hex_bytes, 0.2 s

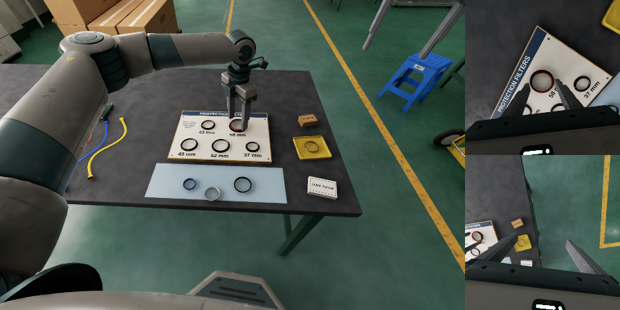R 440 240 557, 0 100 0, 94 0 -34, 128. L 19 493 555, 0 100 0, 59 0 -80, 67. Camera 1336, 0 78 62, 100 0 0

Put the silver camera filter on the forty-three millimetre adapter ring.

8008008008008008000007098AC71C8008014AB821
